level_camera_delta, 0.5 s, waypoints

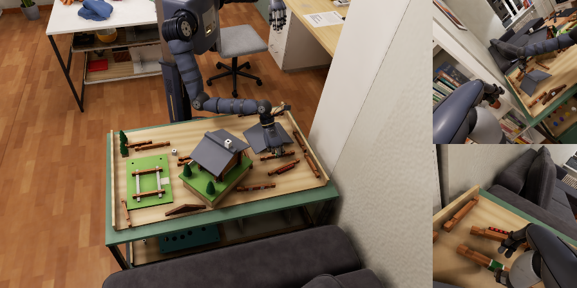R 281 1083 937, 21 98 4, 23 0 -97, 24, tips 14 28 124, 24 67 126, 6 67 125, -10 40 66, -22 39 60. L 287 765 1513, 2 97 -26, -8 26 96, 96, tips 15 12 123, 21 -106 124, 4 -106 125, -13 -107 122, -28 -104 102. Base. Camera 1144, 0 74 67, 100 1 0

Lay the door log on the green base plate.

R501528503500500500490t501504500i500492499m500495500r500500500l500500499 L500501500500499500500 B500500499
